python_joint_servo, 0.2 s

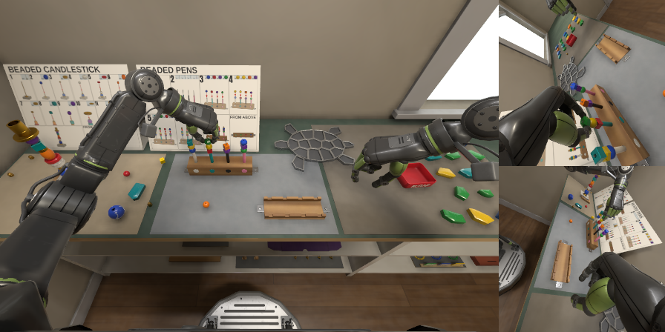R joints 82 82 -80 116 114 -64 -40, 381 -280 173, -1 0 -100, 35 94 0, 16, tips 15 25 124, 15 69 125, 7 43 74, -10 40 66, -21 39 59. L joints 56 29 -36 86 77 -86 -57, 550 126 146, 25 0 -97, 0 100 0, 7, tips 14 -31 124, 15 -61 126, 7 -44 68, -10 -41 61, -21 -41 55. Torso joints 402. Base. Head 0 50. Camera 100 -1 564, 64 0 -77, 0 -100 0
right.servo_j([1.438, 1.424, -1.388, 2.020, 1.985, -1.119, -0.705])
right.gripper.move(0.016)
right.move_thumb(0.015, 0.025, 0.124)
right.move_index(0.015, 0.069, 0.125)
right.move_middle(0.007, 0.043, 0.074)
right.move_ring(-0.010, 0.040, 0.066)
right.move_little(-0.021, 0.039, 0.059)
left.servo_j([0.979, 0.502, -0.636, 1.496, 1.337, -1.498, -0.989])
left.gripper.move(0.007)
left.move_thumb(0.014, -0.031, 0.124)
left.move_index(0.015, -0.061, 0.126)
left.move_middle(0.007, -0.044, 0.068)
left.move_ring(-0.010, -0.041, 0.061)
left.move_little(-0.021, -0.041, 0.055)
torso.move(0.402)
base.move(0.000, 0.000, 0.000)
head.move(0.001, 0.874)

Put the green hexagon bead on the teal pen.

right.move_thumb(0.015, 0.025, 0.125)
right.move_index(0.015, 0.069, 0.126)
right.move_ring(-0.010, 0.041, 0.066)
right.move_little(-0.021, 0.039, 0.058)
left.servo_j([0.973, 0.503, -0.637, 1.495, 1.335, -1.493, -0.993])
left.gripper.move(0.000)
left.move_thumb(0.015, -0.038, 0.123)
left.move_index(0.016, -0.055, 0.125)
left.move_middle(0.006, -0.044, 0.068)
left.move_little(-0.021, -0.041, 0.054)
